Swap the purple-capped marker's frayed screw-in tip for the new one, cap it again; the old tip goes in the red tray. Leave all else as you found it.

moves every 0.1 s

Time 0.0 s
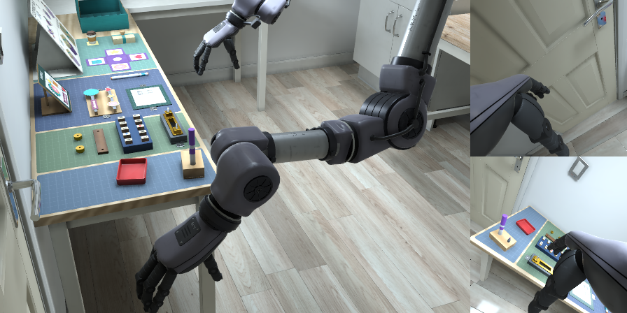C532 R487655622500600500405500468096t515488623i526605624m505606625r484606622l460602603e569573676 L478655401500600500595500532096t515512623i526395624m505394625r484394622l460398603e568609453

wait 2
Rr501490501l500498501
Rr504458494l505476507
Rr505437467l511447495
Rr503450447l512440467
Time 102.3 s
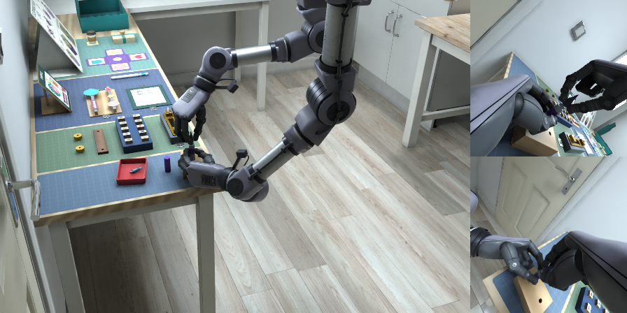C532 R470684566500600499426500432008t515536624i521558625m505558625r488542556l473539552e560626615 L470695565466500594594500534010t515466624i521441626m505441625r488457555l472460551e554631519

R500500501501460500500t500497500i500503500m500503500
R499500501500452500500i500503500m500503500
R499500501500451499500
R499500501500450499500r500499505l500499503
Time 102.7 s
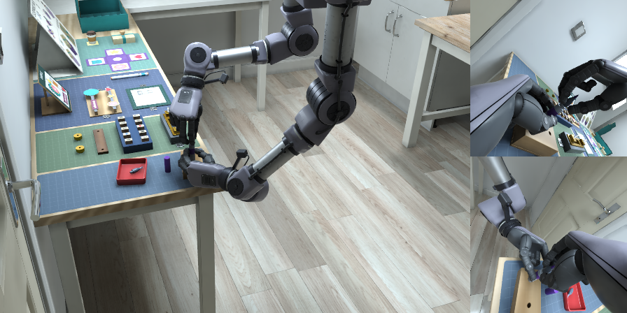C532 R470684566499600500472500404013t515533624i522561625m505561625r488542556l473539552e544631621 L470695565466500594594500534010t515466624i521441626m505441625r488457555l472460551e554631519

R499499501500450499500r500498506l500499505
R499499501500450499500r500498506l500499505
R499499500500451499500r500499505l500500504
R499499500500450499500t500499500r500500504
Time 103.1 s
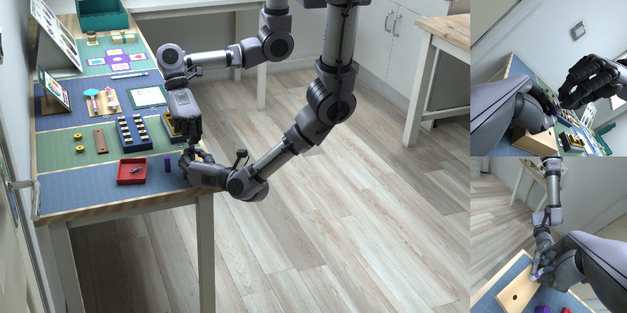C532 R470684567499600501543501410014t515533624i522561625m505561625r489540562l473538557e527633615 L470695565466500594594500534010t515466624i521441626m505441625r488457555l472460551e554631519

R499499500500453499500l500500502
R499499500500470499500
R500500499
hold
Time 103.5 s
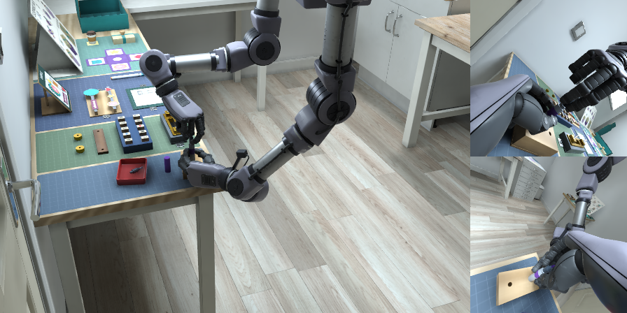C532 R469683566499600500583500445015t515532624i522561625m505561625r489540566l473538560e518632608 L470695565466500594594500534010t515466624i521441626m505441625r488457555l472460551e554631519

R501500500
Rt500501500i500498500m500498500
Rt500504500i500495500m500495500
hold
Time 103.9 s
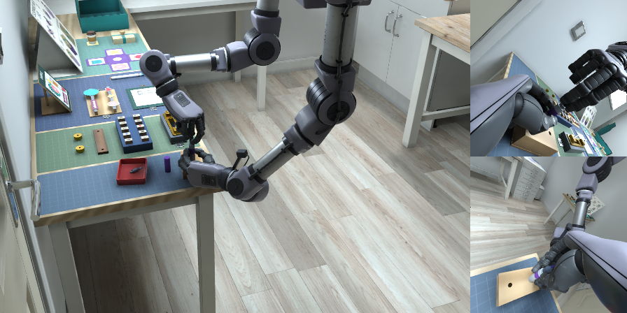C532 R469683566500600500583500445012t515533624i522560626m505559625r489540566l473538560e518632607 L470695565466500594594500534010t515466624i521441626m505441625r488457555l472460551e554631519

R500500500500501499500t500504500i499494500m500497500
Rt500504501i500499500m500501500
R500500500501501500500t501502499i500498499m500498499
R500500500501504500500t501506498i500496498m500495498r500500499l500500498
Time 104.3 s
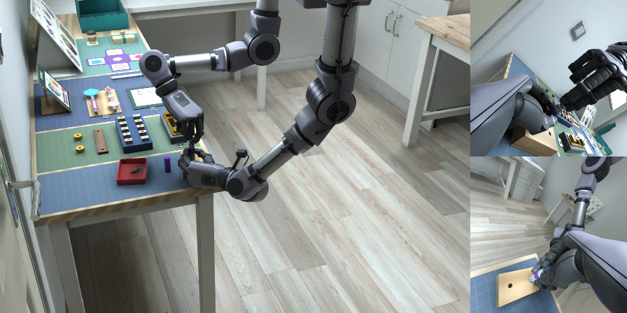C532 R469683566500600500583500444007t515536625i521557626m505558626r489540566l473538560e518632608 L470695565466500594594500534010t515466624i521441626m505441625r488457555l472460551e554631519

R501501500500517500500t501508496i499493497m500493497r500500497
R501500501500532500500l500500497
R501500501500544500500t501509497m500494498r500500497
R501500499500551500500t501511497m500494498r500500497l500500498
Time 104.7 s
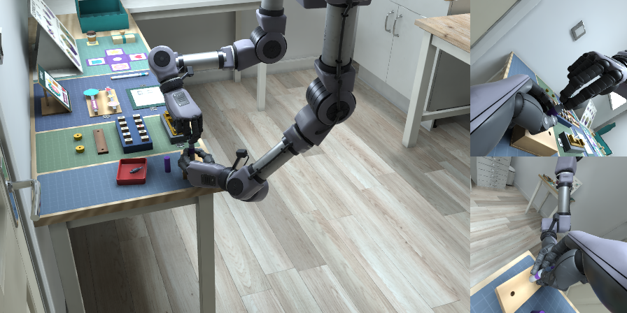C532 R469684566501600501553500415005t515536624i521556625m505556625r489540563l473538557e525633614 L470695565467500594594500533010t515466624i521441626m505441625r488457555l472460551e554631519

R501500499500553501500t501513496i499493498l500500498
R501500499500554501500m500493497r500500497l500500498
R501500499499554501500l500500498
R501501498499554501500r500501497l500501498
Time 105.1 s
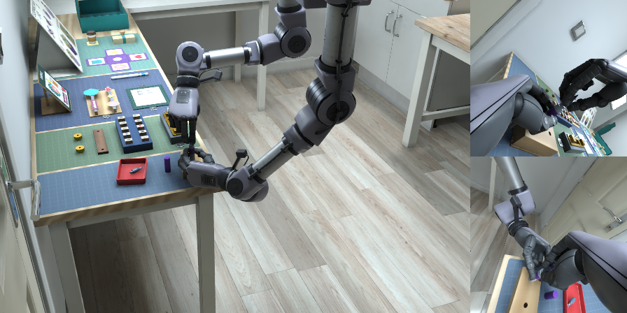C532 R470683566501600501488501401004t515537624i521556625m505556625r489540559l473538554e544631621 L470695565467500594594500533010t515466624i521441626m505441625r488457555l472460551e553631519

R501501498500553501500l500501498
R500500498500551501500
R500500500500532501500m500494497r500501499l500501498
R500500500500512501500
